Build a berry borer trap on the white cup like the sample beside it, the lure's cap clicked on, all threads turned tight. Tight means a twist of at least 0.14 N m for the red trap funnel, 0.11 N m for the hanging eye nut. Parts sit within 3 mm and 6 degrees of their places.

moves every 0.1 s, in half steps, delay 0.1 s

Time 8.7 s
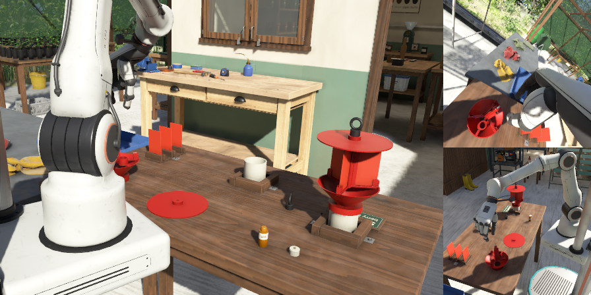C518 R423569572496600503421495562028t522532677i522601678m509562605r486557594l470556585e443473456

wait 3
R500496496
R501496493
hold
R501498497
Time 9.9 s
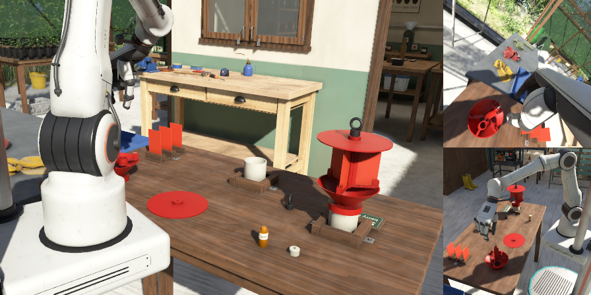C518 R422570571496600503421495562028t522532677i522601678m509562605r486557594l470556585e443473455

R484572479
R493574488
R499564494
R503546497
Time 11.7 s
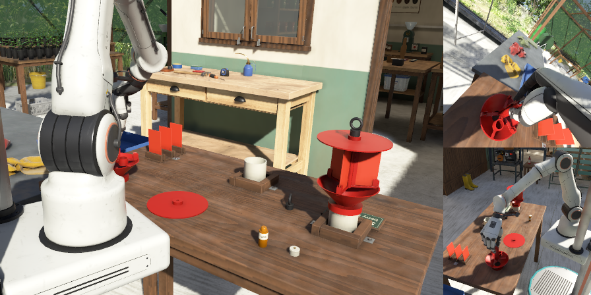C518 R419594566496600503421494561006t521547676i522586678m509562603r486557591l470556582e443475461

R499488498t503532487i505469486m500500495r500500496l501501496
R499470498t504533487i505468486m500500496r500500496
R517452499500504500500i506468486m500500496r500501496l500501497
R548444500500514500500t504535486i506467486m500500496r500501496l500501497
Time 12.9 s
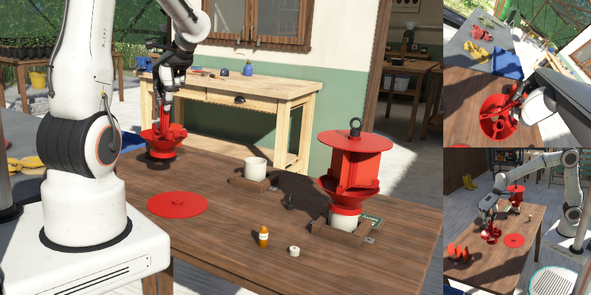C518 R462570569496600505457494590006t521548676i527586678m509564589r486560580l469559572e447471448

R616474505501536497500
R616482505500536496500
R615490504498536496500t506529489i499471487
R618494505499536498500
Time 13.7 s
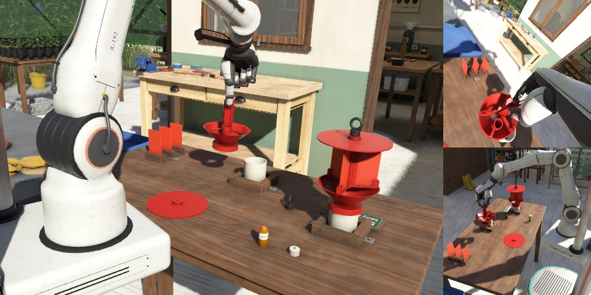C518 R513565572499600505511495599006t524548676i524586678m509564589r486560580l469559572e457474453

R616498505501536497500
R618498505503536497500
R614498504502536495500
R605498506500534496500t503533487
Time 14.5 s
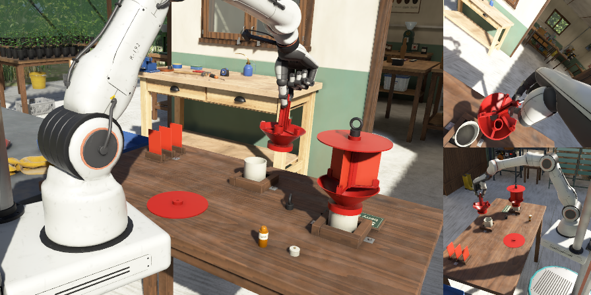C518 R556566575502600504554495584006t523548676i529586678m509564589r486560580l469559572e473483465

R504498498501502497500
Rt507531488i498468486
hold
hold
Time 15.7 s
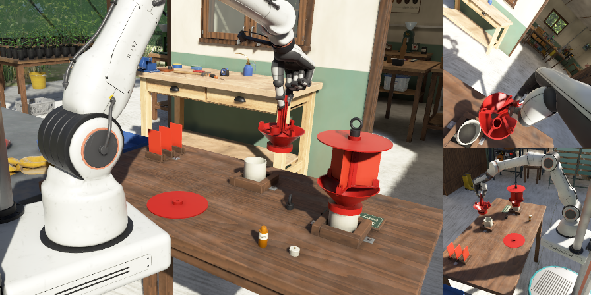C518 R551566573504600504554495584006t525548676i522586677m509564589r486560580l469559572e471482464

R421504474495496498500
R426506476496496500500
R444514483496496500500t503533487i502468486
R467524489
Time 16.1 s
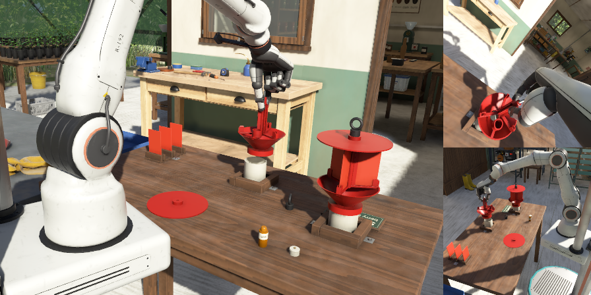C518 R535568569506600501552496585006t524548676i528586678m509564589r486560580l469559572e461476457

R486526493
R497520497t506533487i497467485
R499516498
R499512498t509532487i497468485
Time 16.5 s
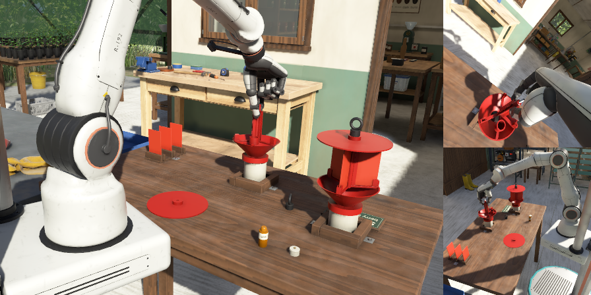C518 R532574568506600500551497586005t521548676i530585678m509564589r486560580l469559572e460476457

R498506496498500501500
R498506496i500469486
hold
hold
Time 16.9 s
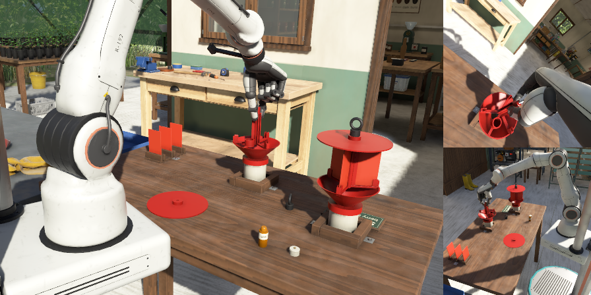C518 R532575568505600499551499586006t526548676i522585677m509564589r486560580l469559572e460476457

hold
Rt504534486
hold
hold
Rt503534486
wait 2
R498496496502514499500
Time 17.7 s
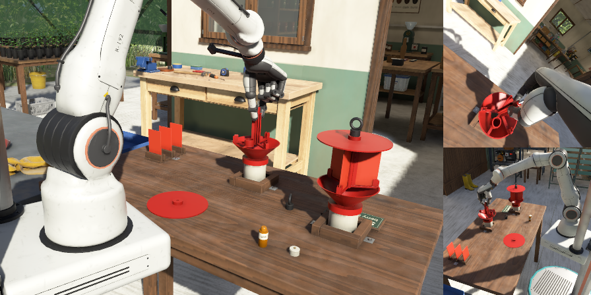C518 R532575568505600499551498586006t526548676i522586677m509564589r486560580l469559572e460476457

R500496496502528499500t502534486
R500496496500534500500
R501496497500536500500
R499496498500542500500
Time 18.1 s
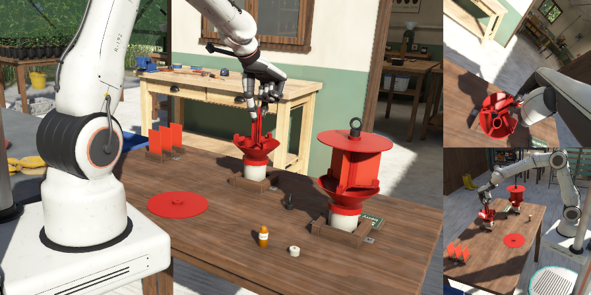C518 R532575567504600498568498574006t525548676i522586677m509564589r486560580l469559572e459476458

R499496498500550500500
R501496497499562498500
R502496495499572498500
R500496496499580498500t502534486i505468486
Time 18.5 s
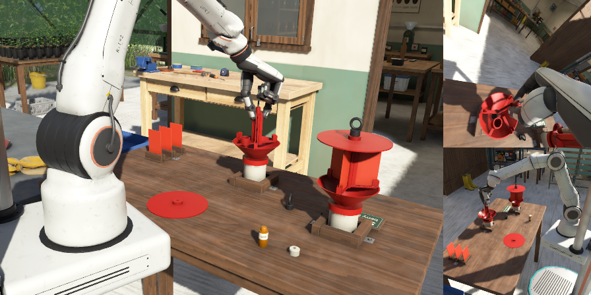C518 R532575567503600497592499540006t524548676i523586677m509564589r486560580l469559572e458477462

R500496496497580499500
R498498496497566499500
R498498496497548499500
R498498496497526499500
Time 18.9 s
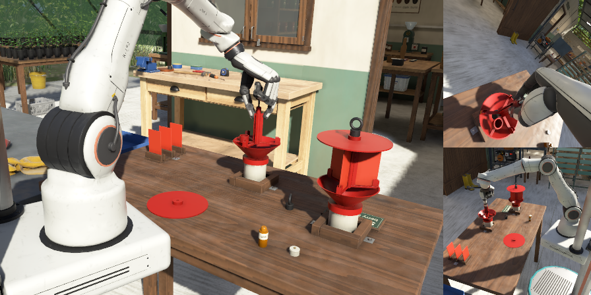C518 R532575567501600496599498484006t523548676i523586677m509564589r486560580l469559572e460485476

hold
hold
hold
R500498496500498500500t502525491i504475491
R500496496500496500500t501509498i501491498
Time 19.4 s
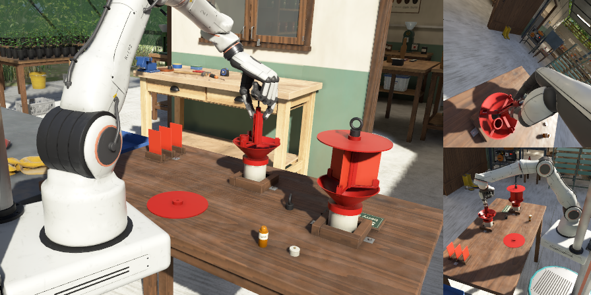C518 R532575567501600495598498480006t523548676i523586677m509564589r486560580l469559572e460486478

R500496496500494500500t500499500i500501500
R501496497500492500500t500499500
R499498498500486500500t500499499i500502499
R498496496500480500500t500499500i500502500
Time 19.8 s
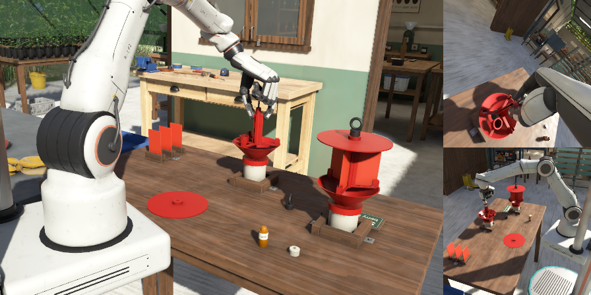C518 R532575567502600495599497485010t523546676i522588678m509564589r486560580l469559572e460485477

R498496496502464499500t500493500i500505500m500499502r500499502l500499502
R499498498502446499500t499487500i499513500m500501505r500498506
R497498499503430501500t499489500i499511500m500499507r500498505l501497507
R497498497504420500500i499506500m500498511r500498509l501499505
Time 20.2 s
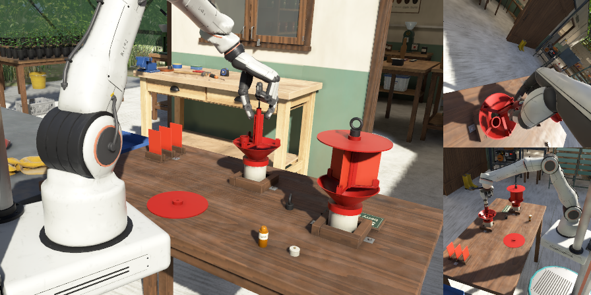C518 R532575567503600495599497512019t522539676i522594678m509564591r486559582l469558574e458481470

R498496495504428500500m500497510l501499503
R498498496504440500500m500500503r500499506l501498504
R499498498504450500500m499500504l501498504
R498498496503458503500m499500504r500500503
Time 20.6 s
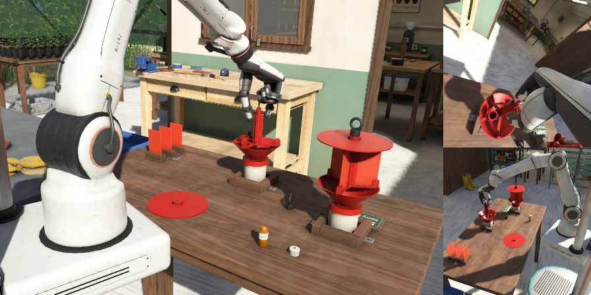C518 R532575567505600499579497561028t522533676i521601678m509562602r486557591l470556580e458476459

R500498496503464503500m500500503l500500502
R500498496503466501500m500500502l500501502
R498498496503468501500
R498498496503470503500
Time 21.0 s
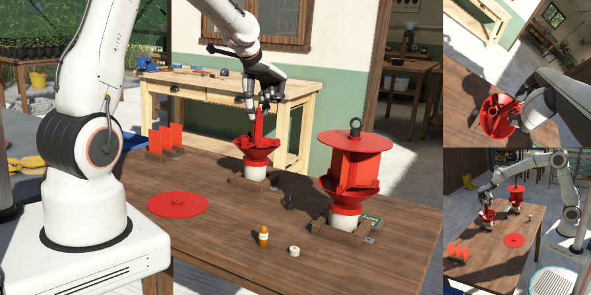C518 R532575567505600501557497582028t522533676i521601678m509562605r486557594l470555584e459475457

R498498496503468503500
R498498496501466502500m500501500
R498500496501464502500
R499500498502460504500
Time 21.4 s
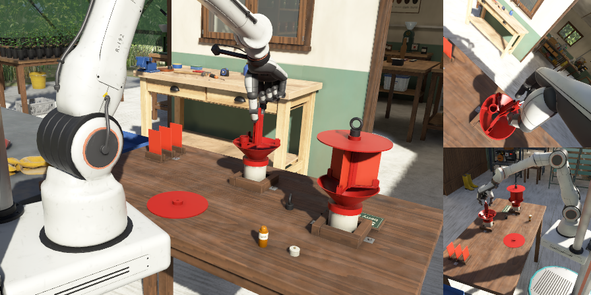C518 R532575567504600503535496593028t522533676i521601678m509561606r486557594l470555584e462476456

R498498496502452504500
R498498496502448504500
R498498496502448504500
R498500496502454504500
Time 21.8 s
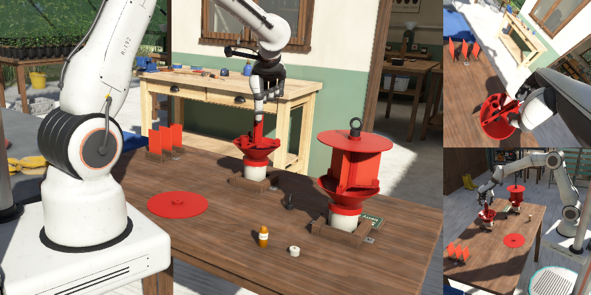C518 R532575567502600504501496600028t522533676i521601678m509562605r486557594l470555584e469479459

R498500496502472504500
hold
R498498496499498503500
hold
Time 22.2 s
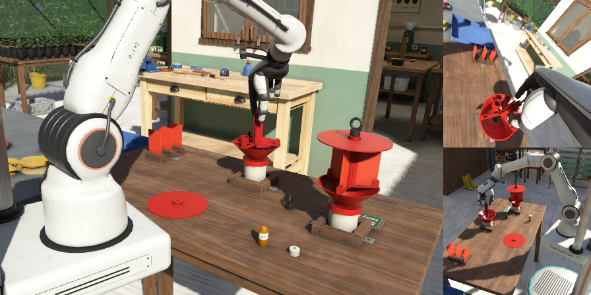C518 R531575568500600505479495598028t522533676i521601678m509562605r486557594l470555584e474483462

hold
hold
hold
R499500498
Rm500500501
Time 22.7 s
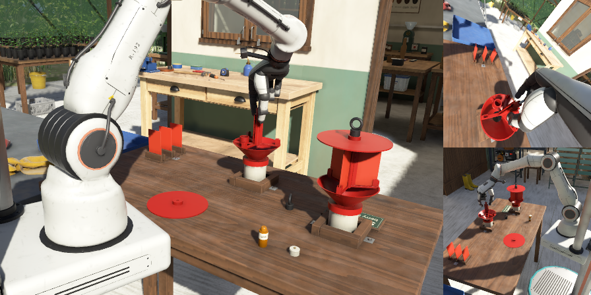C518 R531575567499600505478495598028t522533676i521601678m509562605r486557594l470555584e474483463

hold
R498498496
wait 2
Rt500504500i500497500
Rt500509500i500491500
Rt500510500i500489500
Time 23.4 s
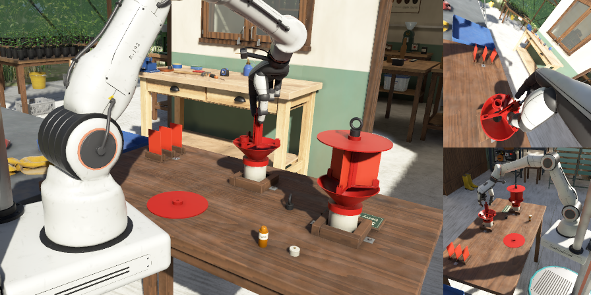C518 R531575567499600505478495598025t522535676i522600678m509562606r486557594l470555584e474483463

Rt499509500i500489500
Rt500509500i501489500
Rt500500499i500498500m500500499
Rt502510497i502488496m500500496r500501497l500500498
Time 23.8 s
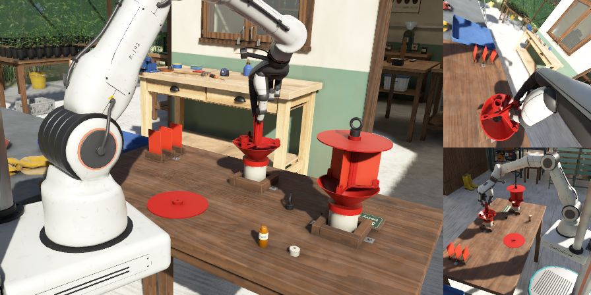C518 R531575567499600505478495598009t521545677i522588679m509562606r486557594l470555584e474483463

Rt502520493i503479492m500499495r500500496l501501496
R499498498500510500500t503526492i504476491m500500495r500500496
R499498498502534499500t503527491i504476491m500500495r500500496l501501496
R499496498502550499500t503528491i505474490m500500495r500500496l501501497
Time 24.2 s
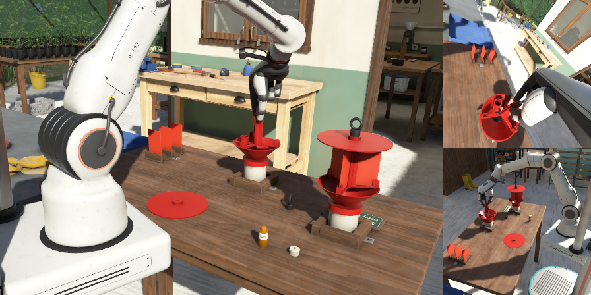C518 R532575568499600505485495599006t521546675i522585677m509562601r486557590l470556581e474483462

R497496497502556499500t503531489i505470488m500500496r500500496l501501497
R497496499501554497500t504535486i506467485m500500496r500501496l500501497
R499498498499550498500i506466485m500500496r500501496l500501497
R499498498499544498500m500500496r499501496l500501497
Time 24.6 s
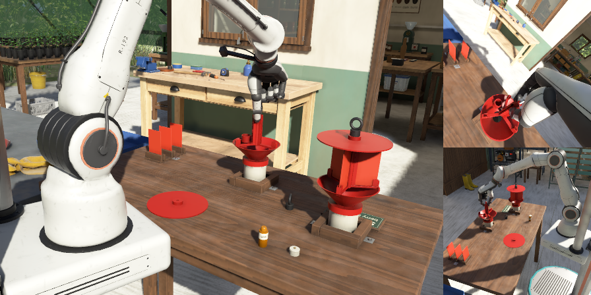C518 R531576567501600505525495597005t521547675i522585677m509562595r486558585l470558576e465477457

R499496498501538497500m500500496r499501496l500501497
R497496499501534497500
R497498499499532498500m500501497r500502498l500501498
R497496499499530498500t507533487m500502498
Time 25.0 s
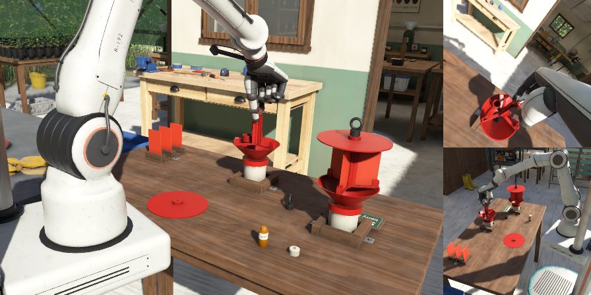C518 R532576567502600505554495584005t520548675i527586678m509563590r486559581l469559573e460475456

R498496496499530498500
R498496496499534498500r499502499
R499498498499536498500
R499498498499540498500
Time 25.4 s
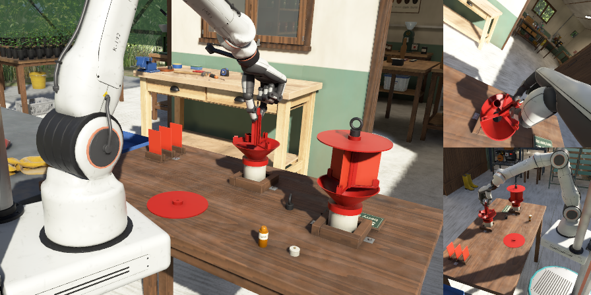C518 R532576567503600504573495568006t521548675i527586678m509564589r485561580l469560572e458475457

R501496497500548500500
R499496498499560498500t507534486
R500496500499572498500
R500496500499582498500
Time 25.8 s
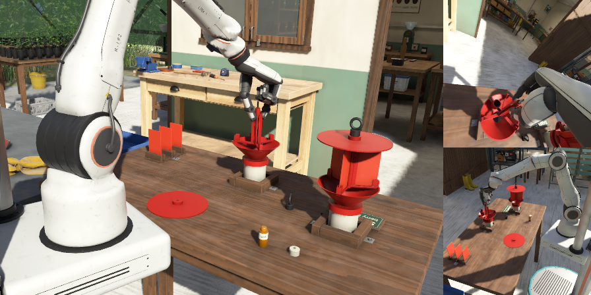C518 R532576567504600503593495537006t522548675i527586678m509564589r485561579l469560572e457476460

R501496497497584499500
R501498497497582499500t508534486
R499498498497580499500
R498498496498578501500
